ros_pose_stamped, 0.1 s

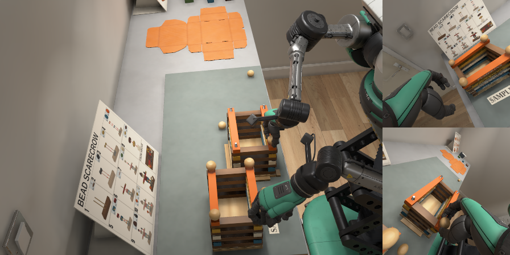R 438 94 1011, 1 0 -100, 12 -99 0, 22, tips 14 28 124, 24 64 126, 6 65 125, -10 43 56, -22 42 51. L 491 398 1050, 0 -1 -100, -100 1 0, 44, tips 15 -17 125, 24 -76 125, 6 -77 125, -10 -40 66, -22 -39 59. Base. Camera 624 978 1886, 4 -74 -67, -100 3 -10
right_pose: {position: {x: 0.4378, y: 0.0943, z: 1.0110}, orientation: {x: 0.998, y: 0.059, z: 0.004, w: 0.001}}
right_gripper: {position: 0.0219}
right_thumb: {thumb_x: 0.0143, thumb_y: 0.0276, thumb_z: 0.1243}
right_index: {index_x: 0.0235, index_y: 0.0640, index_z: 0.1257}
right_middle: {middle_x: 0.0055, middle_y: 0.0649, middle_z: 0.1252}
right_ring: {ring_x: -0.0100, ring_y: 0.0433, ring_z: 0.0562}
right_little: {little_x: -0.0219, little_y: 0.0419, little_z: 0.0508}
left_pose: {position: {x: 0.4907, y: 0.3977, z: 1.0496}, orientation: {x: 0.705, y: -0.709, z: 0.004, w: 0.005}}
left_gripper: {position: 0.0441}
left_thumb: {thumb_x: 0.0151, thumb_y: -0.0171, thumb_z: 0.1245}
left_index: {index_x: 0.0239, index_y: -0.0759, index_z: 0.1254}
left_middle: {middle_x: 0.0063, middle_y: -0.0766, middle_z: 0.1254}
left_ring: {ring_x: -0.0099, ring_y: -0.0404, ring_z: 0.0658}
left_little: {little_x: -0.0216, little_y: -0.0393, little_z: 0.0590}
base: {forward: 0.0000, left: 0.0000, turn_left: 0.000}

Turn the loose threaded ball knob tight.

right_pose: {position: {x: 0.4379, y: 0.0939, z: 1.0122}, orientation: {x: 0.998, y: 0.064, z: 0.004, w: 0.001}}
right_gripper: {position: 0.0072}
right_thumb: {thumb_x: 0.0159, thumb_y: 0.0410, thumb_z: 0.1209}
right_index: {index_x: 0.0223, index_y: 0.0562, index_z: 0.1234}
right_middle: {middle_x: 0.0063, middle_y: 0.0589, middle_z: 0.1229}
right_ring: {ring_x: -0.0101, ring_y: 0.0435, ring_z: 0.0562}
right_little: {little_x: -0.0212, little_y: 0.0411, little_z: 0.0513}
left_pose: {position: {x: 0.4906, y: 0.3973, z: 1.0496}, orientation: {x: 0.705, y: -0.709, z: 0.004, w: 0.005}}
left_thumb: {thumb_x: 0.0152, thumb_y: -0.0165, thumb_z: 0.1244}
left_index: {index_x: 0.0239, index_y: -0.0760, index_z: 0.1253}
left_middle: {middle_x: 0.0063, middle_y: -0.0767, middle_z: 0.1253}
left_ring: {ring_x: -0.0099, ring_y: -0.0402, ring_z: 0.0655}
left_little: {little_x: -0.0213, little_y: -0.0391, little_z: 0.0588}
